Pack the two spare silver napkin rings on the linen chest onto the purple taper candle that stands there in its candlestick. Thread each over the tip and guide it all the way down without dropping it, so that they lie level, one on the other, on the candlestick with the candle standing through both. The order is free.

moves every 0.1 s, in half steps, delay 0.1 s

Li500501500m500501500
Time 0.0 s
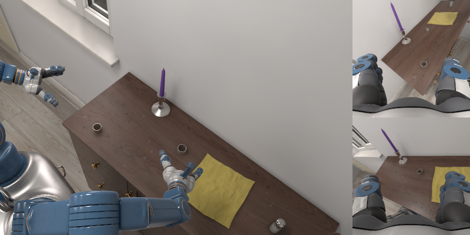C555 R522747374512545589586539469115t500428616i515570617m485570617e471664304 L403751457590542508500519402115t500572616i515429617m485429617e345657423

L503506499499500502500t500495500i500506500m500506500
L510518497501500504500t500488500i500512500m500512500
L519538494500502506500t500488500i500511500m500511500
L526556492500504511500t500490499i500511499m500511499
L534574488501504515500t500490499i500511499m500511499
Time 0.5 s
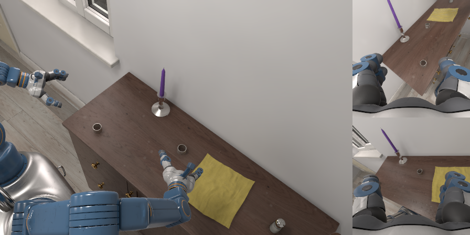C555 R523747374512545589586539469115t500428616i515570617m485570617e471664304 L406759456588547507497519402094t500560616i515442618m485442618e347660429

L541586487500504517500t500489500i500511500m500511500
L543592485502504520500t500488500i500512500m500512500
L546592484502504520500t500488500i500512500m500512500
L544592484502502520500t500498500i500501500m500501500
L545592486502502520500t500494499i500505499m500505499
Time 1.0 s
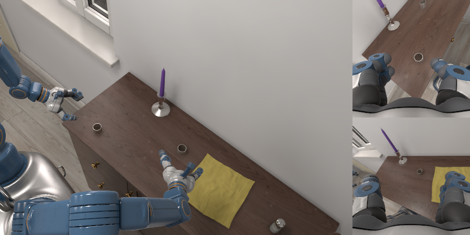C555 R523747374512545589586539469115t500428616i515570617m485570617e471664304 L420786451578563504490519402067t500546616i515456617m485456617e361674448

L544586490500504517500t500497500i500503500m500503500
L541574493501504515500t500495500i500505500m500505500
L531556496502502513500t500494499i500505500m500505500
L522536497501500509500t500486497i500511498m500511498
L513518500501500504500t500497500i500503500m500503500
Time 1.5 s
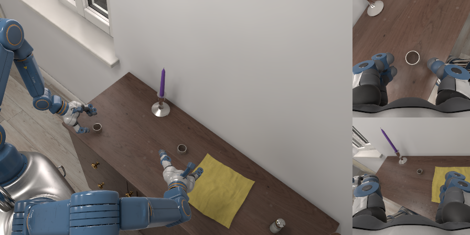C555 R523747374512545589586539469115t500428616i515570617m485570617e471664304 L428802450570571503485518403052t500537615i515463617m485463617e377687456

L504506501t500503501i500498501m500498501
Li500496501m500496501
hold
Lt500499500i500501500m500501500
L504506499t500495500i500505500m500505500
L511516500
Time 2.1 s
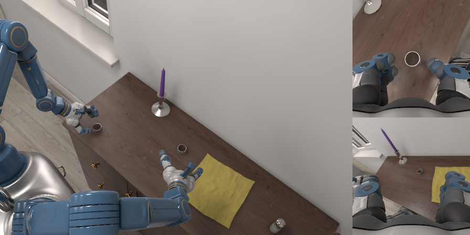C555 R523747374512545589586539469115t500428616i515570617m485570617e471664304 L429803450570571503485518403052t500538616i515463617m485463617e378688456

L519526500t500495500i500505500m500505500
L527536501t500498500i500502500m500502500
L525536500t500498500i500502500m500502500
L520528498t500498499i500502499m500502499
L511516500t500499500i500501500m500501500
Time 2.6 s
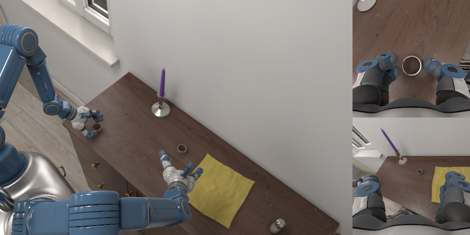C555 R523747374512545589586539469115t500428616i515570617m485570617e471664304 L435811450570571503485518403043t500533616i515468617m485468617e386697458

L504506499
hold
hold
Lt500495500i500505500m500505500
hold
Lt500495500i500505500m500505500
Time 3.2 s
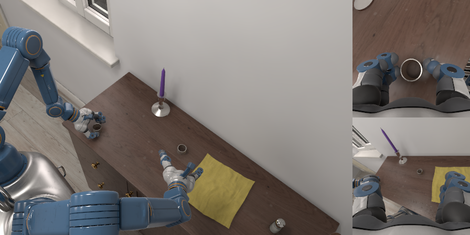C555 R523747374512545589586539469115t500428616i515570617m485570617e471664304 L436812450570571503485518403037t500530616i515471617m485471617e386698459

Lt500499500i500501500m500501500
Lt500497499i500502499m500502499
Lm500503499
Lt500496498i500503499m500505498
Lt500496499
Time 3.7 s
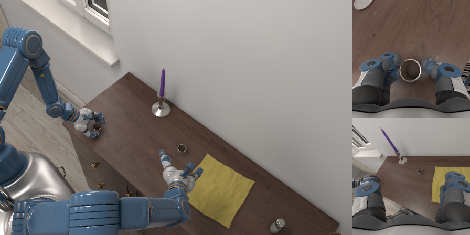C555 R523747374512545589586539469115t500428616i515570617m485570617e471664304 L436812450570571503485518403032t500528615i515474617m484472617e386698459

hold
Lm501504499
Lt500497499
L500492500e489494500
L502478501
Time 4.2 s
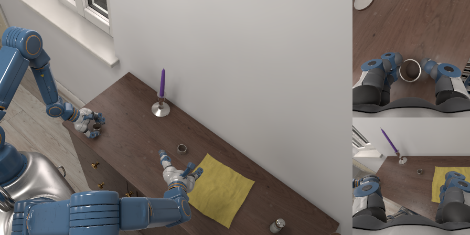C555 R523747374512545589586539469115t500428616i515570617m485570617e471664304 L436812450570571503485518403032t500528616i515476616m484471617e386697459

L507458505
L515438505500498500500
L526422509500496500500
L536410517500494500500
L546406520500492500500e475428455
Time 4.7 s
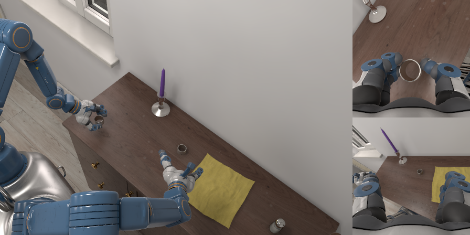C555 R523747374512545589586539469115t500428616i515570617m485570617e471664304 L442794453570572505488518402032t500528615i515476616m484471617e381681451

L552408522500490500500e477438456
L555410525500490500500e483448458
L558412527502488501500e488458462
L562416528502488501500e492466468
L562418528500488500500
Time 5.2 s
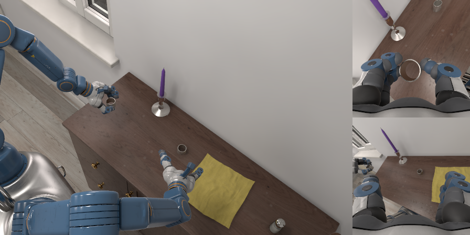C555 R523747374512545589586539469115t500428616i515570617m485570617e471664304 L457770460568572512498519402031t500528615i515476616m484471617e377668440

L566420529501488498500
L567422532503488499500
L569424533502488501500
L571426533500488500500
L575430535500488500500
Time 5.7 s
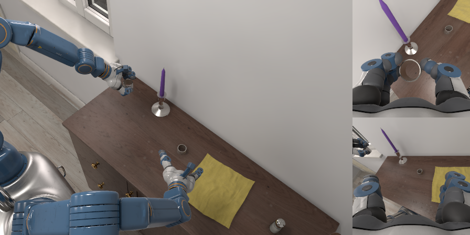C555 R523747374512545589586539469115t500428616i515570617m485570617e471664304 L478747470566572521510519402031t500528615i515476616m484471617e381665436

L577436535502488501500m502505498
L580440537503490499500
L584448538503490499500
L580462537500492500500
L575478535500494500500
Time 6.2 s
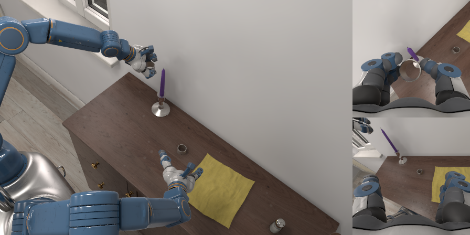C555 R523747374512545589586539469115t500428616i515570617m485570617e471664304 L500734480564572527519519404031t500528615i515476616m485471617e394672437

L558496529503496499500
L538508518
L520512509501498498500
L505512504
R498498499 L500510500
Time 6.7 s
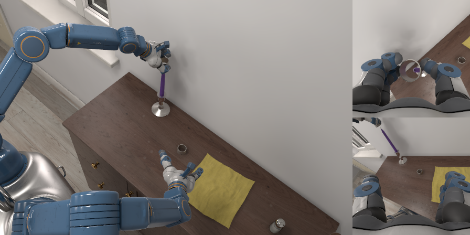C555 R523747374512545589586539469115t500428616i515570617m485570617e471664304 L508736483564572528521520404031t500528615i515476616m485471617e403680439

L498510499
hold
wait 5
L498498499
hold
hold
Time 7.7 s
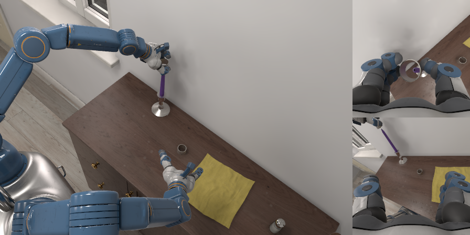C555 R523747374512545589586539469115t500428616i515570617m485570617e471664304 L507737483564572529521520404031t500528615i515476616m485471617e403680439

L498502499
L498512499
L498526499
L499548497501500498500
L499568497502500494500
L499582497502500494500
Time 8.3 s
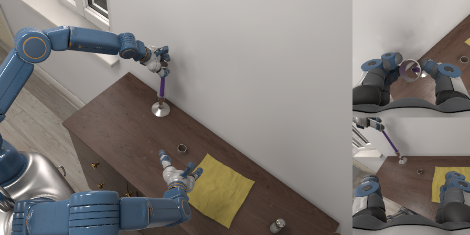C555 R522747374512545589586539469115t500428616i515570617m485570617e471664304 L507748483565570529521520404031t500528615i515476616m485471617e405682440

L497590497504500495500
L497592497504500495500
L499590497502500494500
L498584499501500496500
L496574499501500496500
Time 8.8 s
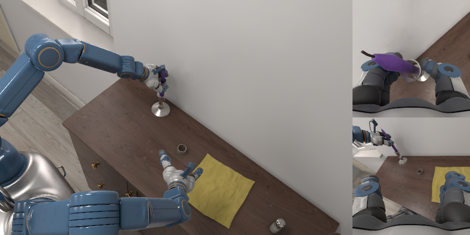C555 R523747374512545589586539469115t500428616i515570617m485570617e471664304 L507770483568567530522521405031t500528615i515476616m485471617e415690437

L496554499
L498536499501500498500
L500518500
L500510500
L502504501
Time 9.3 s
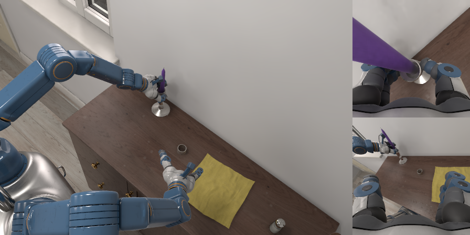C555 R523747374512545589586539469115t500428616i515570617m485570617e471664304 L506782483569565531522521405031t500528615i515476616m485471617e420695435

L502504501
L503506499498500506500
L502506501496500511500
L501506503495500513500
L501506503496500511500
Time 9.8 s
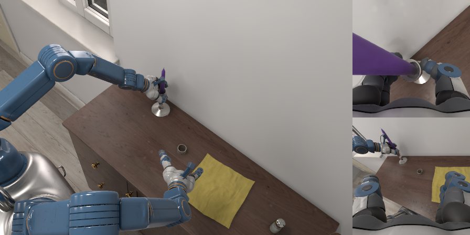C555 R523747374512545589586539469115t500428616i515570617m485570617e471664304 L507784483565570530521521404031t500528615i515476616m485471617e418698439

hold
hold
hold
hold
L498512499
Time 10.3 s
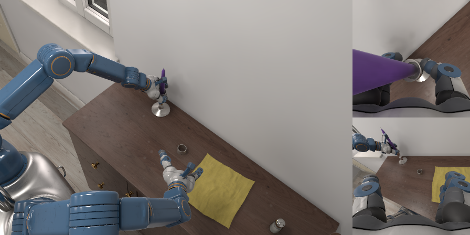C555 R523747374512545589586539469115t500428616i515570617m485570617e471664304 L508784483563572528520520404031t500528615i515476616m485471617e417699441

L500526500
L500542500
L500554500
L498564499
L498566499
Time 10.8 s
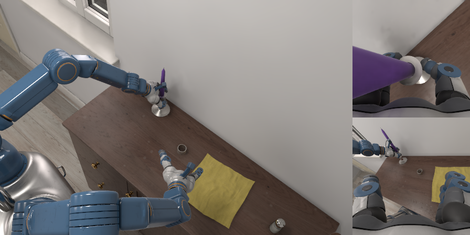C555 R523747374512545589586539469115t500428616i515570617m485570617e471664304 L507797483563573528520520404031t500528615i515476616m485471617e421707440

L498564499
L500556500
L500540500
L500524500e501522503
hold
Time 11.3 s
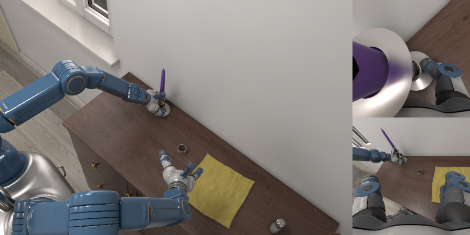C555 R523747374512545589586539469115t500428616i515570617m485570617e471664304 L508810483563572528520520404031t500528615i515476616m485471617e425717439

L498502499
hold
hold
Lt500499500m500503500
Lt500499500m500501500
Lt500501500i500499500m500499500
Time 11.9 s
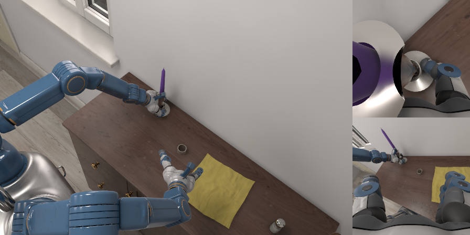C555 R523747374512545589586539469115t500428616i515570617m485570617e471664304 L507810483563572528520520404032t500528616i515476616m485471618e425718439

Lt500502500i500498500m500498500
Lt500503500i500497500
Lt500503500i500496500m500497500
Lt500505500i500494501m500496500
Li500494501m500498500
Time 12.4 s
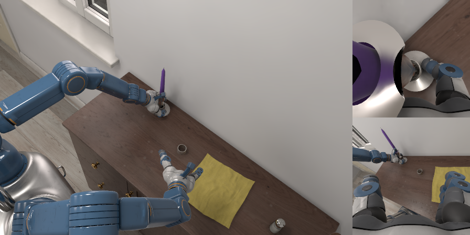C555 R523747374512545589586539469115t500428616i515570617m485570617e471664304 L507810483563572528520520404039t500532616i515472616m485468618e425718439

Li500495501
hold
Lt500501500
hold
Li500499500
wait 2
L489496494t500505500i500495500m500495500
L477492488
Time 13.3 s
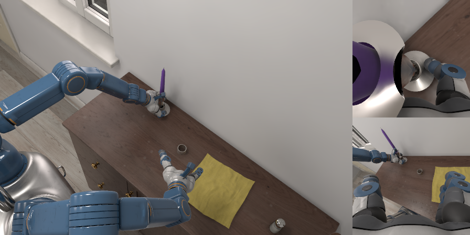C555 R523747374512545589586539469115t500428616i515570617m485570617e471664304 L507810483563572528520520404046t500535616i515467617m485467618e425717439

L461484478
L450480468500502500500
L449474451498508499500
L457474434498514499500i500499500
L486478419500518500500e502454471
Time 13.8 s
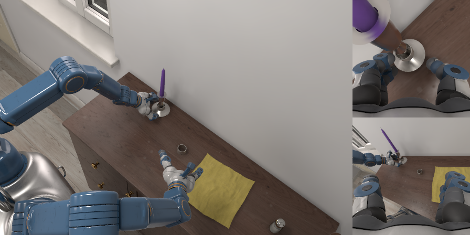C555 R523747374512545589586539469115t500428616i515570617m485570617e471664304 L496805474564572525516519403055t500540616i515462617m485462618e427701430

L516482410500522500500e505472474
L542488411498526499500
L554492417498528499500
L561496422498528499500
L565498423498526499500
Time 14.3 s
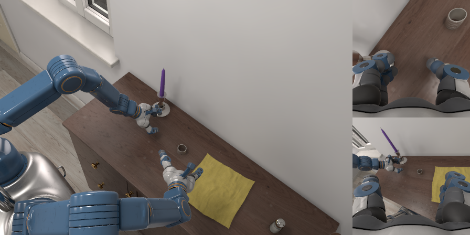C555 R522747374512545589586539469115t500428616i515570617m485570617e471664304 L506802449569572508492519402055t500540616i515462617m485462618e429699425

L568498426498524499500
L567500430500522500500e504536518
L558500442500518500500e500540523
L547500451498514499500e499538521
L530500462499508497500e500526511
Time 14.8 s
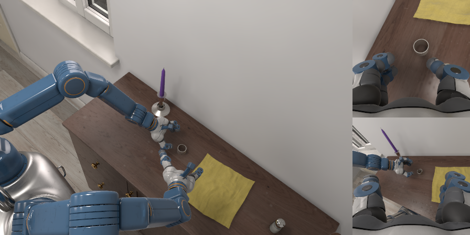C555 R523747374512545589586539469115t500428616i515570617m485570617e471664304 L521802432569572495475518405055t500540616i515462617m485462618e430708429

L516498474501504498500e502510501
Le504502495
L501498496e501498496
Le500500500
Le500500500
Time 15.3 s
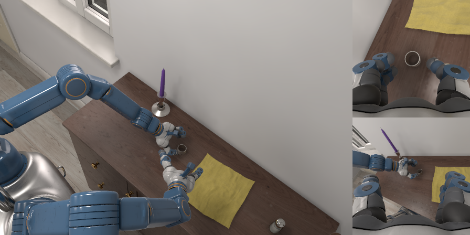C555 R523747374512545589586539469115t500428616i515570617m485570617e471664304 L525802428569572493472518406055t500540616i515462617m485462618e431709429

Le500500500
Le500500500
Le500500500
L500500500t500497500i500503500m500504500
L507508498t500495500i500505500m500506500
L513520498t500495500i500505500
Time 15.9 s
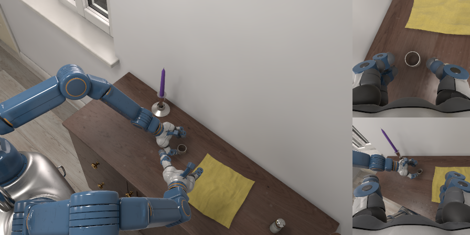C555 R522747374512545589586539469115t500428616i515570617m485570617e471664304 L525803428569572493472518406049t500537616i515464617m485465618e431711429

L522532497t500497500i500503500m500502500
L527538497t500497499i500502499m500503499
L524536498t500498500i500502500
L517526500
L509512499t500497499i500503499m500503499
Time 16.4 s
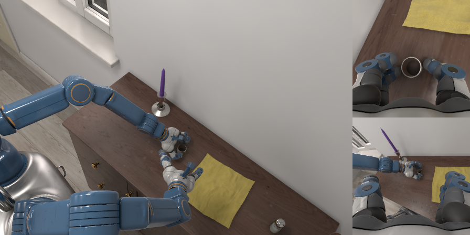C555 R523747374512545589586539469115t500428616i515570617m485570617e471664304 L531812427569572493472518406043t500534616i515467617m485468617e432726432

Lt500499500i500501500m500500501
hold
Lt500499501i500502501m500502501
Lt500496501i500504501m500505500
Li500505500m500506499
Lt500499500i500501500m500502500
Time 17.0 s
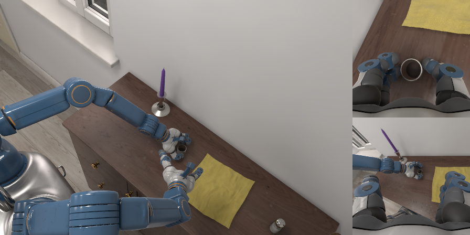C555 R523747374512545589586539469115t500428616i515570617m485570617e471664304 L531812427569572493472518406036t500530616i515471618m485472618e432727432

Lt500497499i500503499m500503499
Lt500496498i500503499m500504499
hold
Lm500505498
Lt500497499
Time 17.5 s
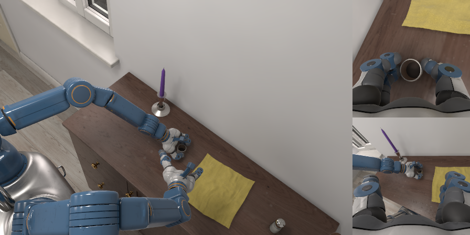C555 R523747374512545589586539469115t500428616i515570617m485570617e471664304 L531812427569572493472518406033t500529615i515474617m484472618e432727432

hold
Lm501505499
L498496499
L497486501
L499470504
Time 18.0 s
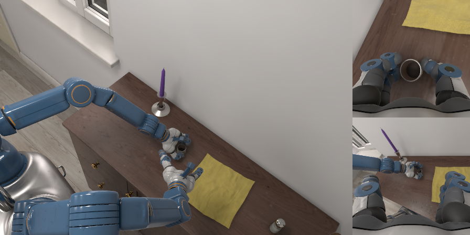C555 R523747374512545589586539469115t500428616i515570617m485570617e471664304 L531811427569572493472518406033t500529615i515474617m484472618e432725432

L497446509500498500500
L493426514500494500500
L488410523500488500500
L486402529500484500500
L483400536500482500500e476410490
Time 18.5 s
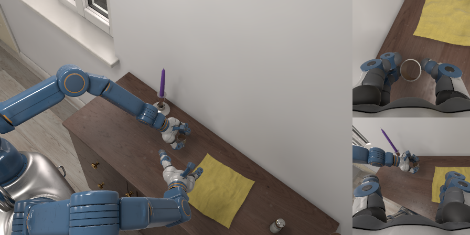C555 R523747374512545589586539469115t500428616i515570617m485570617e471664304 L529788433570571500482518403033t500529615i515474617m484472618e428707432

L481402542500480500500
L480402546502478501500
L479404548501476503500
L478406552499474502500i500501500m502505498
L475410555500474500500e467448493
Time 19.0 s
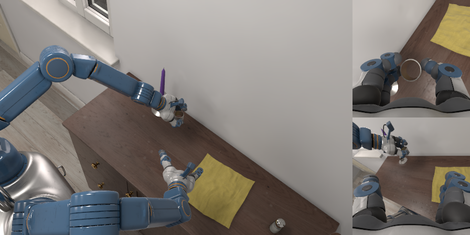C555 R523747374512545589586539469115t500428616i515570617m485570617e471664304 L523762447568572516504519402032t500529615i515475617m484472618e419688431

L474412557502474501500
L475412559502476501500
L473416565502476501500
L469422572502476501500
L467430575500478500500
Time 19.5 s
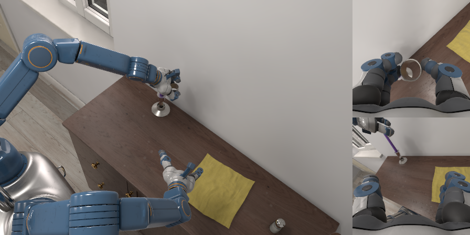C555 R523747374512545589587539469115t500428616i515570617m485570617e471664304 L516741462562572531524520405032t500529615i515475617m485472618e410678431

L469440578500482500500
L466464579502484501500
L469486572502488501500e487502514
L478506552500492500500
L488514530
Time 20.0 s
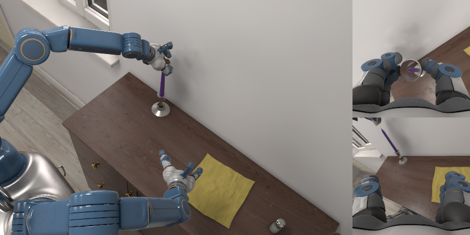C555 R522747374512545589586539469115t500428616i515570617m485570617e471664304 L508733482558572539536520409032t500529615i515475617m485472618e405678435

L493516513500498500500
L497514503
L500512500
L501508498
L500504500
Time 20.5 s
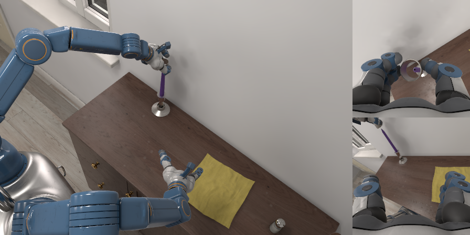C555 R523747374512545589586539469115t500428616i515570617m485570617e471664304 L507737483558572539537520409032t500529615i515475617m485472618e406679436

hold
L498498499
hold
L498500499
L498512499
L498526499503500499500
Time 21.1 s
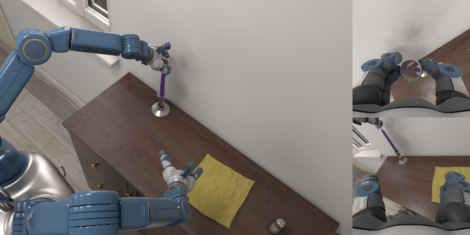C555 R523747374512545589586539469115t500428616i515570617m485570617e471664304 L507739483557572539537520409032t500529615i515475617m485472618e406679436

L499548497503500497500
L499568497503500497500
L499582497503500497500
L499588497503500497500e547516470
L499588497503500497500
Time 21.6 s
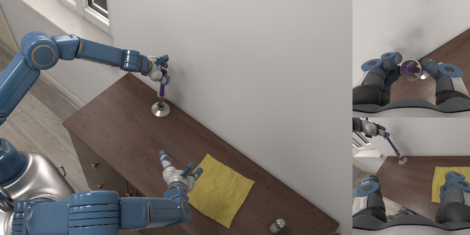C555 R522747375512545589586539469115t500428616i515570617m485570617e471664304 L507758483559569541537522410032t500529615i515475617m485472618e413682433

L497584497503500497500
L497580497503500497500e587542414
L498570499503500497500e578556421
L499554504505498498500e555552447
L497538503e532538469
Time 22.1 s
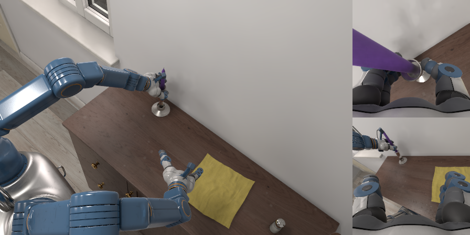C555 R523747374512545589586539469115t500428616i515570617m485570617e471664304 L507778482561566543538523410032t500529615i515475617m485472618e432694415

L497522503503500499500e518524485
L498512499
L500506500
L499506502
L500512500496498505500
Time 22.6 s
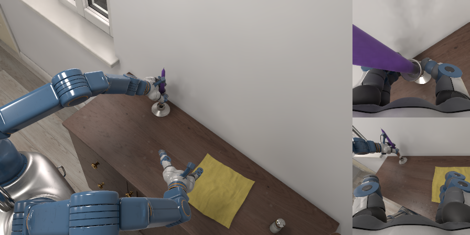C555 R523747374512545589586539469115t500428616i515570617m485570617e471664304 L507782483562566544538524411032t500529615i515475617m485472618e435698413

L502510501492498510500
L502508501492500512500
L501502503493502508500
L501496504
L499494502499500502500
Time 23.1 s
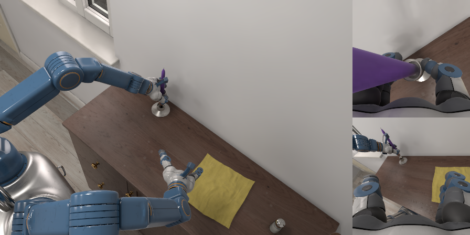C555 R522747375512545589587539469115t500428616i515570617m485570617e471664304 L507784484556573540536522409032t500529615i515475617m485472618e425697430

hold
hold
hold
hold
L501500498
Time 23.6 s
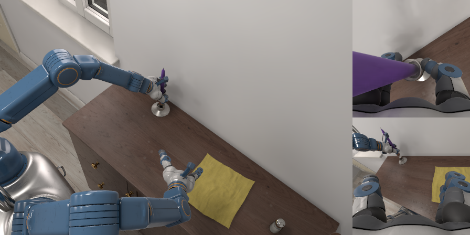C555 R522747374512545589586539469115t500428616i515570617m485570617e471664304 L507784483556573540536522409032t500529615i515475617m485472618e424697431

L501502498
hold
hold
L500512500
L500528500
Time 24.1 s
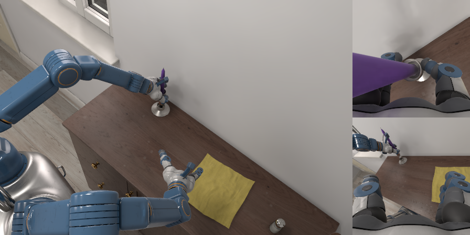C555 R522747374512545589586539469115t500428616i515570617m485570617e471664304 L507785483556573540536522409032t500529615i515475617m485472618e425698431

L500544500
L500554500
L498558499
L500554500
L500540500
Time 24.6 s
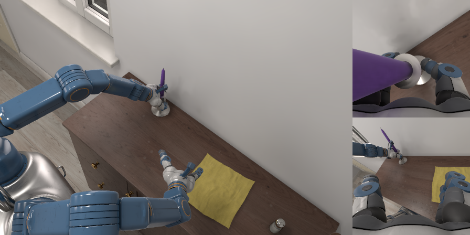C555 R523747374512545589586539469115t500428616i515570617m485570617e471664304 L507801483556573540536522409032t500529615i515475617m485472618e434709423

L500524500
L500510500
hold
hold
L498500499
hold
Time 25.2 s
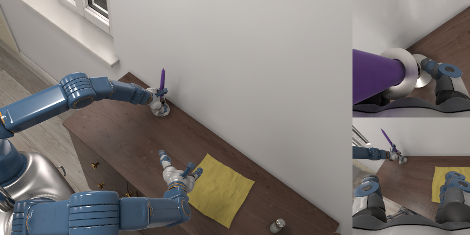C555 R522747374512545589586539469115t500428616i515570617m485570617e471664304 L507803483556573540536522409032t500528615i515475617m485472618e436712421

Lt500498500m500505498
Lt500499500m500502500
Lt500501500i500499500m500499500
Lt500501500i500498500
Lt500502500i500497500m500498500
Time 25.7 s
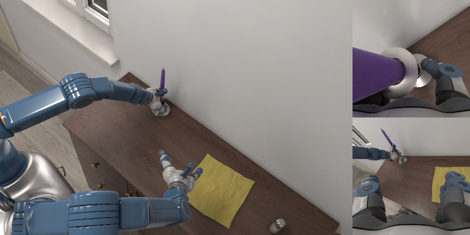C555 R523747374512545589586539469115t500428616i515570617m485570617e471664304 L507803483556573540536522409035t500530616i515474617m485471618e436712421

Lt500503500i500497500m500497500
Lt500505500i500494501m500495500
Li500494500
Li500495500m500498499
Li500497500
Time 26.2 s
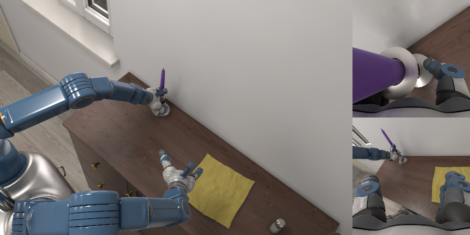C555 R523747374512545589586539469115t500428616i515570617m485570617e471664304 L507803483556573540536522409044t500535616i515468617m485467618e436712421

L499500497t500502500i500496500m500498499
L490498492t500508500i500492500m500492500
L480494485t500510500i500490500m500490500
L467486474
L452480466e511464444
